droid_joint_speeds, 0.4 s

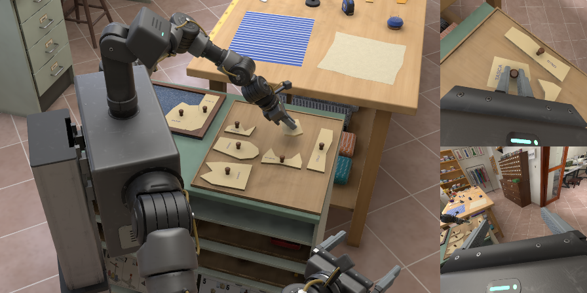R joints -9 56 64 136 -67 9 -86, 423 -439 1248, 88 46 -14, 47 -88 1, 110. L joints 79 55 -111 89 -21 -20 -75, 657 401 882, 64 -11 -76, -17 -99 0, 16. Torso joints 788. Base. Camera -38 -1000 2087, 22 73 -65, 96 -30 0

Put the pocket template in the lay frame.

[0.00, 0.00, 0.01, 0.00, 0.00, 0.00, 0.00, 0.00, 0.00, 0.00, 0.00, 0.00, -0.01, 0.00, 0.00, 1.00, 0.000, 0.000, 0.000, 0.000]
